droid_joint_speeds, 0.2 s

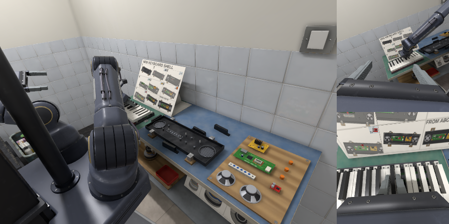R joints -52 83 -1 52 -56 57 -83, 537 237 45, 58 -15 -80, -25 -97 0, 16. L joints -21 -53 -74 105 17 71 59, 216 487 296, 87 -44 -22, -49 -78 -38, 110. Torso joints 529. Base. Camera -137 -533 546, 70 51 -51, 54 -84 -10

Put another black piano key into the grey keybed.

[-0.01, -0.16, 0.03, 0.06, 0.03, 0.07, -0.08, 0.85, 0.00, 0.00, 0.00, 0.00, 0.00, 0.00, 0.00, 0.00, 0.000, 0.000, 0.000, 0.00]
